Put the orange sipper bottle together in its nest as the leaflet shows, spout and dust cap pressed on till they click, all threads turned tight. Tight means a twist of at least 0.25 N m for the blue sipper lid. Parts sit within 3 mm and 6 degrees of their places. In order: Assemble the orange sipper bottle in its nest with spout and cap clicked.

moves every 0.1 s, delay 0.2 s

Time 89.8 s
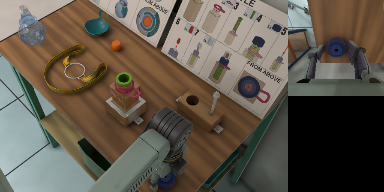C553 R510707344500600500573500569068e443655285

hold
R500500500500500500476
hold
hold
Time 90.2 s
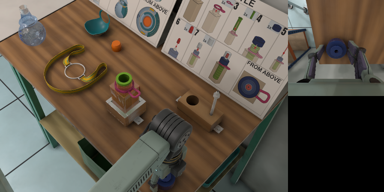C553 R510707344500600500573500569068e443655284

hold
hold
hold
hold
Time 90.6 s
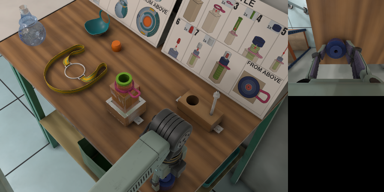C553 R510707344500600500573500569054e443655284

hold
hold
hold
R500487500500499500500
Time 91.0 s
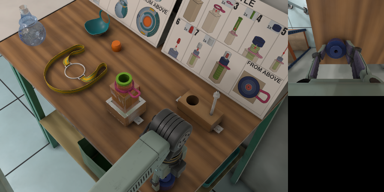C553 R510707344500600500573500569054e443655284

R499473502500497500500
R495460511500488500500
R490456520500478500500e504472510
R487457528500471500500e505465514
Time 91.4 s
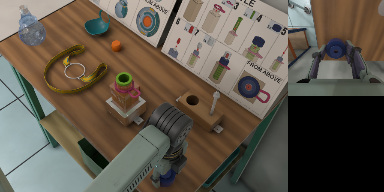C553 R510700345500600500570500571054e443653285

R484459533500467500500
R482462537500465501500
R481465540500464501500
R481469541500465501500
